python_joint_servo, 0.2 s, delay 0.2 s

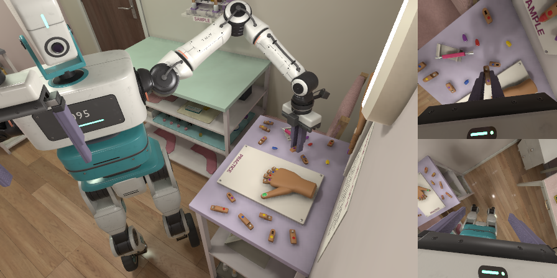R joints 151 9 -114 75 -30 98 -122, 372 -26 422, 0 0 -100, 0 -100 0, 128. L joints 37 119 -70 98 111 -56 79, 230 646 62, 7 3 -100, 98 19 7, 16. Torso joints 379. Base. Camera 751 183 739, -70 18 -69, 32 94 -9
right.servo_j([2.634, 0.150, -1.984, 1.315, -0.527, 1.718, -2.130])
right.gripper.move(0.128)
left.servo_j([0.649, 2.071, -1.225, 1.709, 1.944, -0.970, 1.377])
left.gripper.move(0.016)
torso.move(0.379)
base.move(0.000, 0.000, 0.000)

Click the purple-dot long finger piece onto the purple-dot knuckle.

right.servo_j([2.634, 0.151, -1.983, 1.316, -0.527, 1.717, -2.130])
left.servo_j([0.741, 2.104, -1.238, 1.868, 1.905, -1.030, 0.744])
left.gripper.move(0.000)
